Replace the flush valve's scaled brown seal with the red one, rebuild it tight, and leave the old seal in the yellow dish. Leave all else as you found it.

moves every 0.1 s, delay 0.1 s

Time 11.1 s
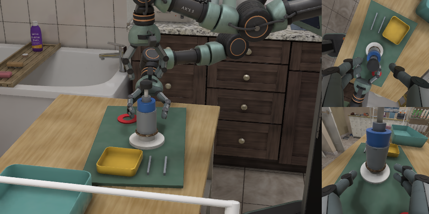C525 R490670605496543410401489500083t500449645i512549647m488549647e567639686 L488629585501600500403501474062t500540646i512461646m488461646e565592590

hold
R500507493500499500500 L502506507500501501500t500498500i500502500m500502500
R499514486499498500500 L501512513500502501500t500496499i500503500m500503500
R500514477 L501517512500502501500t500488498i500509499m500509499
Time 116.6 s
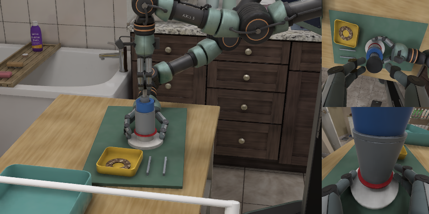C525 R487681590496541409401490500084t500449646i512550646m488550647e557629675 L488637590500600500503500600039t500528645i512473647m488472647e566595593

L501502500500508500500t500481493i500515495m500515495
L501502500500518500500t500471486i500524491m500523491
L501502500500535500500t500471486i500525491m500523492
L501502499500548500500t500471486i500526490m500523491
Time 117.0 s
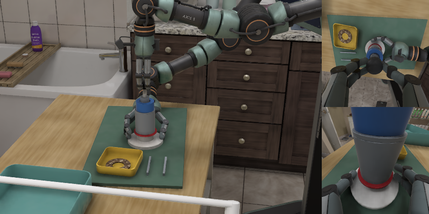C525 R487680590496541409401490500084t500449646i512550646m488550647e557629675 L488638590500600500515500599027t500522644i512477646m488479646e566595593

Rm500498500 L501501499500554500500
L501501499500557500500
L501501499500558499500
L501501500500558499500
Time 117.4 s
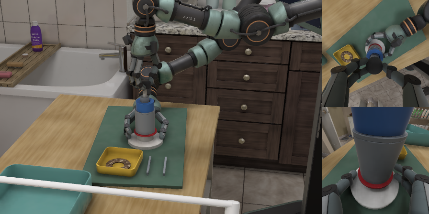C525 R487681590496541409401490500084t500449646i512550646m488550646e557629675 L488638589499600500578501563026t500521644i512477646m488479645e566596593

Rm500498500 L501501500500557499500
L501501499501558500500
L501501500501557500500
L501501500500558499500
